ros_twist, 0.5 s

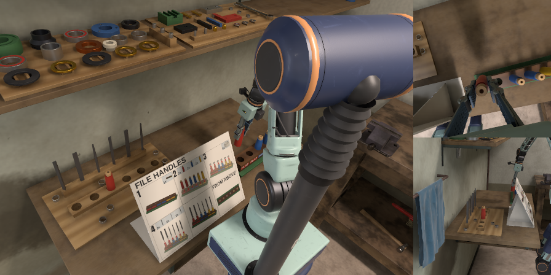R 408 -246 180, 17 3 -99, 11 -99 -1, 28. Base. Camera -199 480 942, 57 -50 -65, -60 -80 9

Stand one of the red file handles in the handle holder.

twist: {linear: {x: -0.054, y: -0.104, z: -0.081}, angular: {x: 0.00, y: 0.00, z: 0.00}}
gripper: {position: 0.000}
cmd_vel: {linear: {x: 0.000, y: 0.000}, angular: {z: 0.000}}
